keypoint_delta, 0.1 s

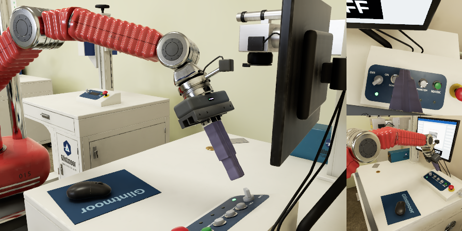R 122 249 562, 41 84 -37, -67 0 -74, 0. Camera 393, 0 23 97, 100 0 0

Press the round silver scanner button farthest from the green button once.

R500500500
